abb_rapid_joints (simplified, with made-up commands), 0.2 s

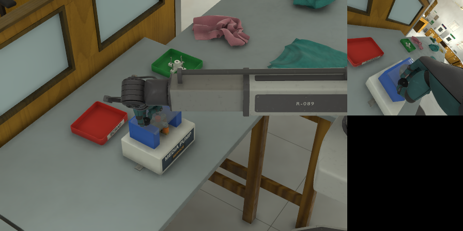R joints -30 87 174 -36 -94 100, 666 227 178, -1 0 -100, 34 -94 0, 19, tips 19 30 121, 23 63 122, 4 64 121, -8 30 74, -17 31 65. Torso joints 697. Base. Camera -139 1199 1337, 43 -60 -67, -82 -57 -2
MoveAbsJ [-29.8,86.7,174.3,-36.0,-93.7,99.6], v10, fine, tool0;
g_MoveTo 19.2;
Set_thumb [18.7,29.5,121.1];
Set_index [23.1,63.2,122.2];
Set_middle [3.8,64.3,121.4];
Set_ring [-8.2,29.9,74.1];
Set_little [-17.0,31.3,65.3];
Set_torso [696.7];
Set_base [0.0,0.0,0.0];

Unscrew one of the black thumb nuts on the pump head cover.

MoveAbsJ [-28.7,86.5,118.7,-35.6,-75.7,76.0], v1500, fine, tool0;
g_MoveTo 3.4;
Set_thumb [19.6,67.0,100.6];
Set_index [20.7,43.8,115.2];
Set_middle [5.4,47.8,113.4];
Set_ring [-8.2,29.1,70.9];
Set_little [-16.0,30.9,61.3];
